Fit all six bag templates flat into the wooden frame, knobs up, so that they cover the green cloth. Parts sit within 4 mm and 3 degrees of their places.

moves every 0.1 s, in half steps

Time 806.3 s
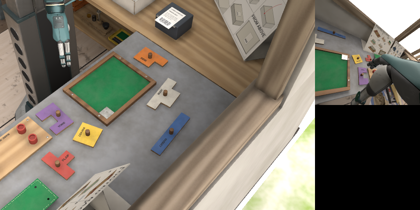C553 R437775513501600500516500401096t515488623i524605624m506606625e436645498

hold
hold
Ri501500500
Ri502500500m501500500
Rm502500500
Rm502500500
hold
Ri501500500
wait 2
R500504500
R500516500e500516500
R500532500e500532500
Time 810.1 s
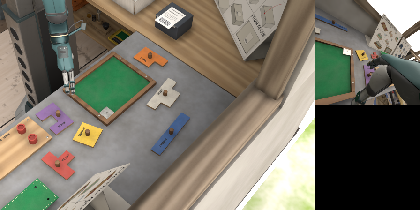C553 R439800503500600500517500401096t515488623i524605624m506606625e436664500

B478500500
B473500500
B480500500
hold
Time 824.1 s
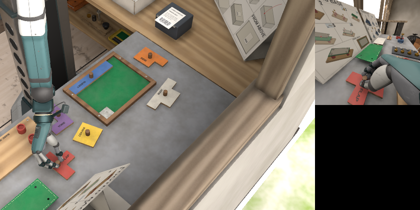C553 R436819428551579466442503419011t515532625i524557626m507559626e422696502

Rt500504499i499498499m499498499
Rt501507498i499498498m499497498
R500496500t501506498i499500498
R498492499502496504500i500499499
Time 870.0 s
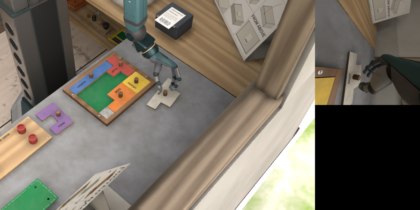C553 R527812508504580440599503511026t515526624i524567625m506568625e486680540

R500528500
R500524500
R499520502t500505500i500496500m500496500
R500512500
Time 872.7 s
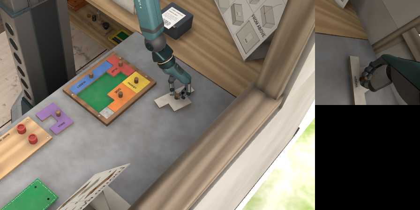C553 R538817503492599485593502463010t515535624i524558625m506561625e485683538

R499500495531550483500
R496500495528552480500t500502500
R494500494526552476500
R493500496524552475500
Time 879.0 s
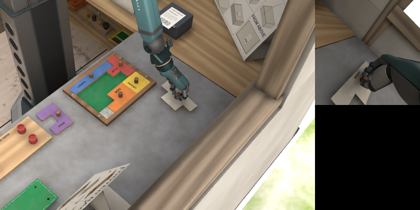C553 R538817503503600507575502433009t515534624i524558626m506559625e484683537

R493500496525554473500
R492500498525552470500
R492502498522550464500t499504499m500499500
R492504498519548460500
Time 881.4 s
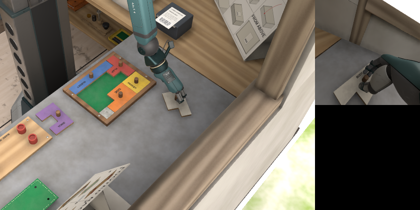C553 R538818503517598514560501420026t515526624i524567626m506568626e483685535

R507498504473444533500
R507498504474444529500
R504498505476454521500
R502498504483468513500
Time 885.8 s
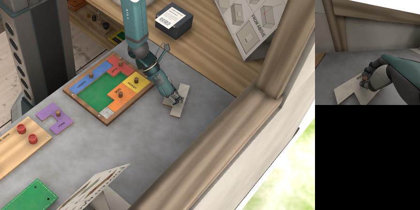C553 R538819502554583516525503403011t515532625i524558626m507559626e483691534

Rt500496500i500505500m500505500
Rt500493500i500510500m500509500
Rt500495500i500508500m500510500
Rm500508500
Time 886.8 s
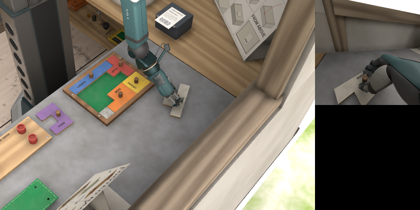C553 R538819502553583516525503403028t515526625i524567625m506570625e483691534

R502496501496488514500m500499500
R504496500493482519500t500501500
R506494501493482519500m500498500
R503496502495486516500t500506500i500495500m500489500
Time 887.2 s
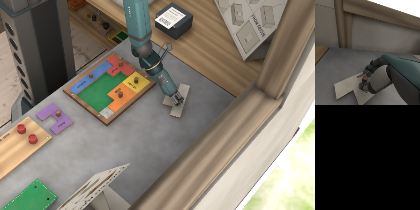C553 R538818502541589518535502407027t515526625i524567625m506569626e483688534

R502500501498492508500t500506500m500492500
Rt500506500i500495500m500494500
Rt500505500i500494500m500497500
Rt500504499i500498500m500497499
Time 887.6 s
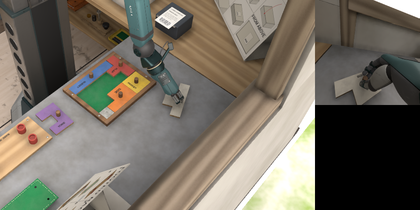C553 R538818502537591518539503408013t515533625i524561626m506561626e483687534

Rt500505498i500498499m500496498
R500502500t500505498i500498499m500495498
hold
hold
Rm500496499
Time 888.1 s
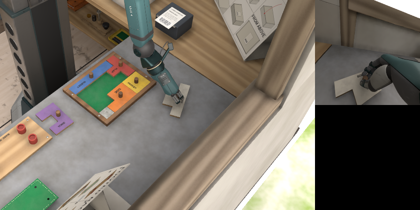C553 R538818502537591518539503408010t516534624i524558625m506559625e483687534

R498498499502504497500t500505499
R496494500502508492500
R493490500504514486500
R491486499507522476500
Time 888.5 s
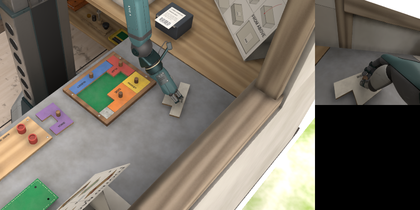C553 R538817502542589518535502406010t516534624i524559625m507559626e483687534

R491492499508520479500
R497504501
R502514501
R506514501
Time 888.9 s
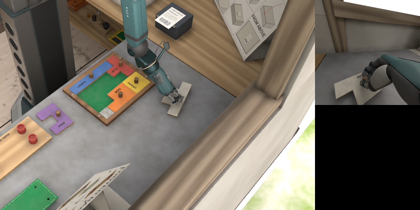C553 R537817502553583516525503403010t516534624i524559625m507559626e482689534

R504510500
R503504499
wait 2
Rt500502500m500498500
Rt499500500i500501500m500499500
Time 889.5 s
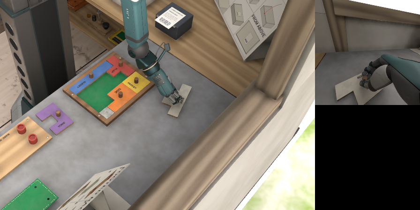C553 R538818502553583516525503403012t516532625i524559625m507559626e483690534

Rt500498500i500502500m500502500
Rt500496500i500504500m500505500
Rt500493499i500507500m500509499
hold
Rt500497500m500504500
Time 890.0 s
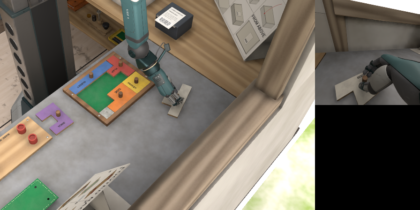C553 R538819502553583517525503403026t516526624i524566625m507568625e483690534

hold
Ri500501500m500499500
hold
R499498502498500499500
R501498503495498497500
R501498503494496499500t500506500i500491501m500495500
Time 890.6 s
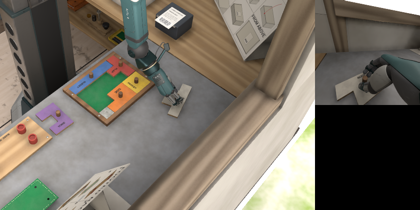C553 R538818503554583516526501403026t515526625i524567625m507567625e483691534

hold
R500502500500500500500t500506500i500495500m500495500
Rt500505500i500497499m500495500
R500502500t500504499i499496499m500498499
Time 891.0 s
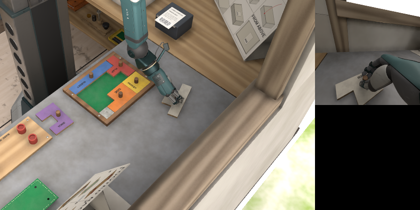C553 R538819503554583515527500404014t516532625i524559626m507562625e483691534

Rt500506498i499494499m499497499
R500492500
R497474501
R486456503500502500500t500504499i500498499
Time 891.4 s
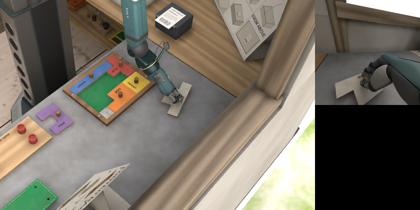C553 R537816503554583515527500404009t515534624i524556625m506561625e483689534

R465442507
R439444513500506500500i500499500
R416456520500508500500t500504499m500497499
R402470523500510500500t500505499i499498500
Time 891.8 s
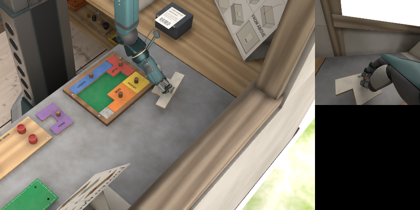C553 R527806505554583513524500403008t515535624i524556625m506561625e479676532

R394482525500510500500m500496498
R391492526499512502500i500497499
R390500525499514502500
R389506527500516500500t500506498
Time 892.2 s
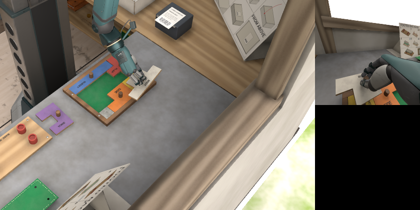C553 R501802510555583507514499401007t515535624i524554625m506560625e473673526

R389510527500518500500
R394518525499518502500
R401528522501518503500
R423532517502516501500
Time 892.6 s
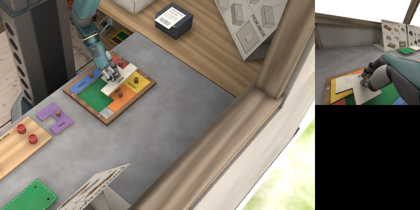C553 R478806515555584500500499400007t515535624i524554625m506561625e465682518

R454532510500510500500t500504499i499499500
R481526505t500503499m500496499
R493514500i499500500
hold
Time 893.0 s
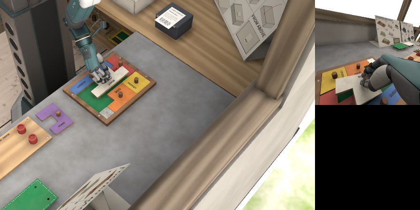C553 R472811517555584497496499400007t516535624i523554625m506560625e462689515

Rt499503499i500499499m500497499
R500498500500500500500
hold
R500500500
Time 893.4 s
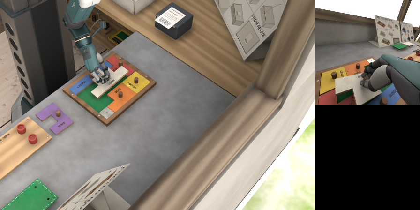C553 R472811517555584497496499400007t515535624i523553624m506560625e462689515

R501500498498498503500
R501500498496492507500
R503498499494488510500
R504498498493488512500
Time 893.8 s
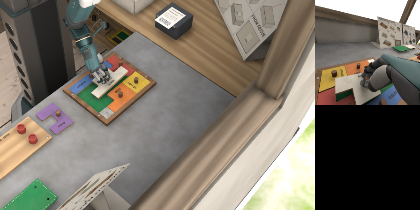C553 R472811516551586497501496400007t515535624i524554624m506560625e462688515

R503502499493490508500
R501506498
R500510500
R500510500
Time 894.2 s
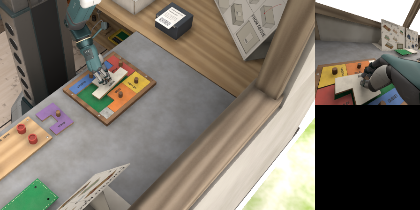C553 R472812516548588497506493400007t515535624i524554624m506560625e463689515

R500510500
R498510499
R499508497
hold
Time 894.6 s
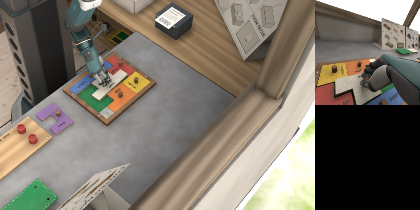C553 R472815516548588497505493400007t515535624i524554624m506560625e462692515

R501500498
R501500498t501503500
R500502500
R498502503
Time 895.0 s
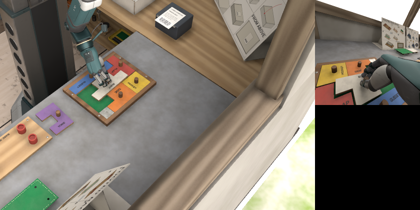C553 R472815516548588497505493400008t515534624i524554624m506560625e462692515

R496500502
R496500502
R500504500
R503506499
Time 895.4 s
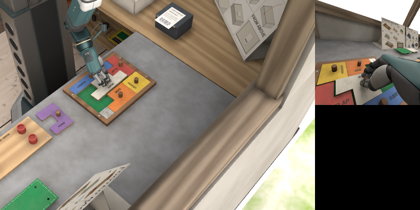C553 R472816516548588497505493400008t515534625i524554625m506560625e462693515

R504506500
R503504502
R502500504500498500500
hold
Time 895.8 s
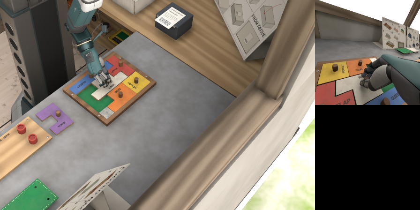C553 R472816516548588497506493400008t516534625i524554625m506560625e463693516

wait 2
Rt500502500m500499500
Rt499500500i500499500m500499500
Rt500498500i500502500m500502500
Rt500496500i500505500m500504500
Rt500492499i500512500m500509499
Ri500511501m500506500
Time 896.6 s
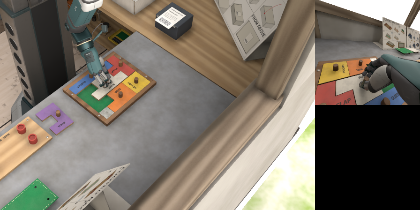C553 R473816517548588497506493400021t515528624i524562625m506567625e463693516

Rt500496500m500503500
hold
Ri500501500
Ri500501500
R497490498500502500500
R492470493500504500500
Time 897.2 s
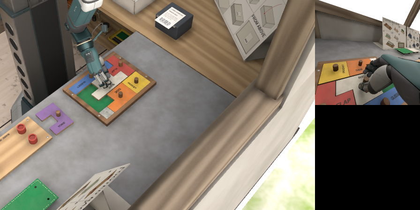C553 R472815517548588497506493400027t515526625i524567625m506568625e463692516

R476454478502512497500
R450446459503526495500
R426452440504538493500
R412470429503544490500
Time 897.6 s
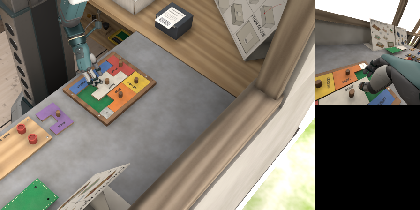C553 R465806510549587492492495400027t515526625i524567625m506568625e452681510

R407486426503546490500
R406498423502544489500
R404510422500542488500
R403520424499540490500
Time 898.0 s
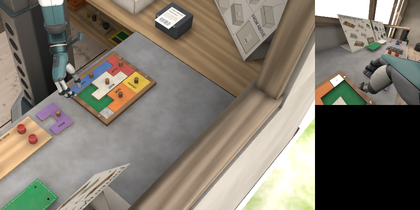C553 R443804491552582475456500410027t515526625i524567625m506568625e432679504

R420526436500532493500
R444534457500522496500
R467532478499512497500
R485516491
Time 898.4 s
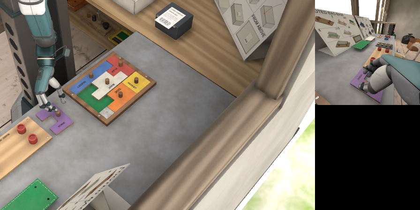C553 R431810480551579466441503419027t515526625i524567625m506568625e421684502

R492506498
hold
R498500499
hold
hold
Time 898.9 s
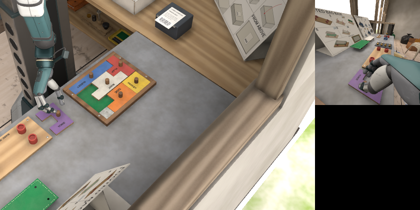C553 R430811479550579465441502420027t515526625i524567625m506568625e420685502

R500506500
R500516500
R499524502
R499528502
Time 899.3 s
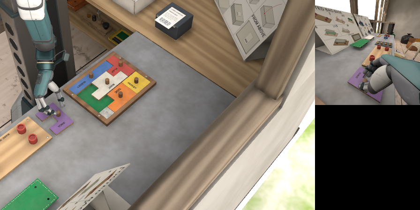C553 R430815480550579465441502420027t515526625i524567625m506568625e420688501

R500526500
R500520500t500506500i500495500m500495500
R500510500
R499504502t500506500i500495500m500495500
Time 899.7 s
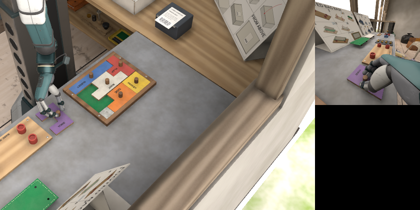C553 R431818480550579465441502420018t515531625i524563625m506564625e420692501

Rt500505500i500495500m500495500
R500502500t500505500i500495500m500495500
Rt500505500i500494500m500495500
Rt500502499i500499499m500500499
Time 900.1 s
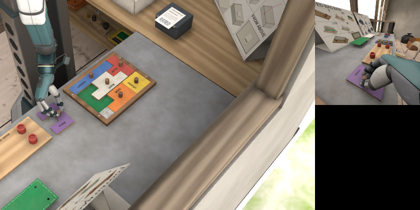C553 R430818480550579465441502420010t515533625i524559626m506560626e420693501

Rt500506498i499498499m500499499
R500498500
R501482498t500506498i499497499m500497499
R503464495
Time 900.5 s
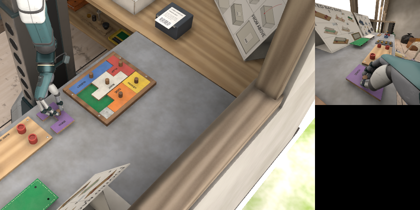C553 R431816479550579465441502419010t515535624i524559626m506560625e420691501

R518448478501496498500
R536440456500492500500
R551450435500488500500
R561468420500488500500
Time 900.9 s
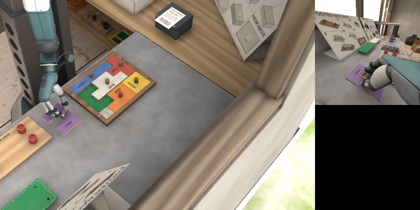C553 R439805468552579469446502416010t515535624i523559625m506560625e425678503

R567492414500488500500
R567514419500488500500
R549532441500492500500
R528544465500496500500
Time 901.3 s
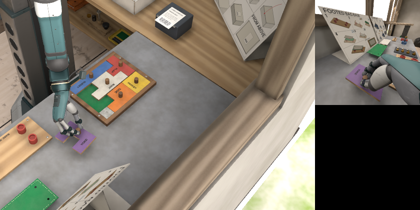C553 R452809454555579473453503412010t515535624i523559625m506560625e432680504

R512544484501496503500
R503538495503494507500
R501522498508486518500
R502510497513474529500
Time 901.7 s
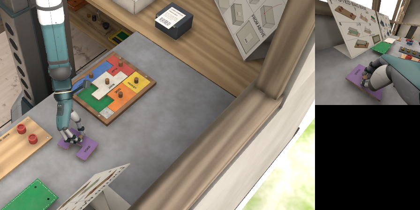C553 R453817452549585481460503408010t515535624i523559625m506560625e433686503

R503500495513464536500
R503496495513458540500
R505496496509454540500
R507496497505450538500
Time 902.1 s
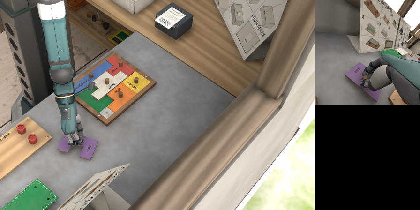C553 R453817452527596499487502401009t515535624i523559625m506560625e434681504

R508496498501450538500
R507498500497448536500
R506500501496448535500
R506500501492450533500
